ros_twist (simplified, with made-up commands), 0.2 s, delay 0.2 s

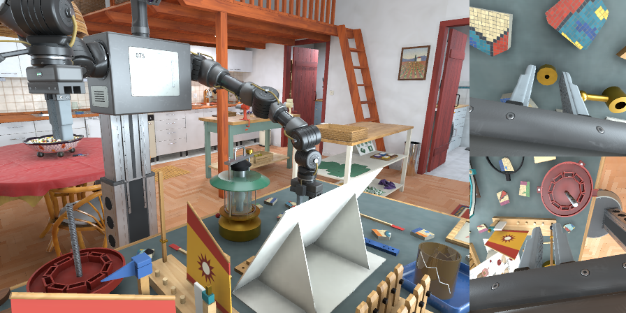R 479 -448 401, 0 0 -100, -99 -10 0, 15. L 627 294 22, 0 0 -100, 99 -11 0, 35. Base. Camera 1078 -662 490, -62 75 -24, 77 64 0

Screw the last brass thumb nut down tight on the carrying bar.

right_twist: {linear: {x: 0.000, y: 0.000, z: 0.000}, angular: {x: 0.00, y: 0.00, z: 0.00}}
right_gripper: {position: 0.015}
left_twist: {linear: {x: 0.000, y: 0.000, z: 0.000}, angular: {x: 0.00, y: 0.00, z: 0.00}}
left_gripper: {position: 0.035}
cmd_vel: {linear: {x: 0.000, y: 0.000}, angular: {z: 0.00}}
